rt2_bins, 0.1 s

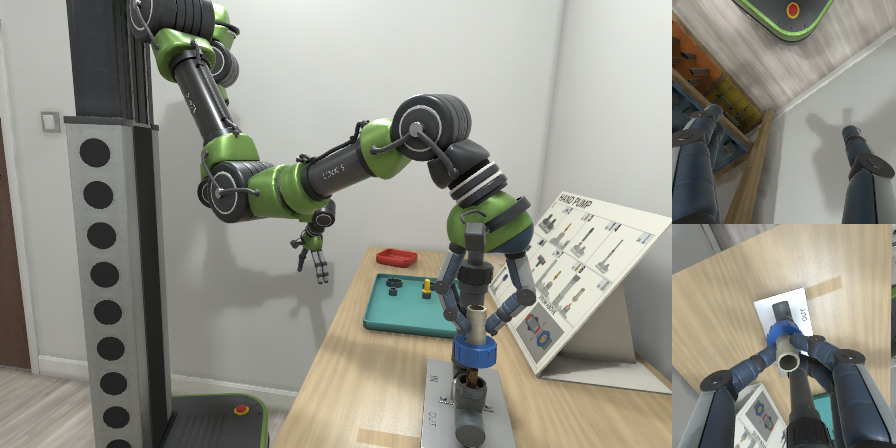R 530 -634 912, 0 0 -100, -85 53 0, 11, tips 0 -14 144, 12 15 146, -12 14 146. L 379 251 688, 0 0 -100, -50 87 0, 126, tips 0 75 145, 12 -74 147, -12 -74 147. Camera 306 -1046 1103, 12 98 -18, 99 -11 3

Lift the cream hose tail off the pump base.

0 118 120 127 128 128 128 255 128 128 128 128 128 128 128 128 128 128 128 128 128 128 128 0 128 128 128 128 128 128 128 128 128
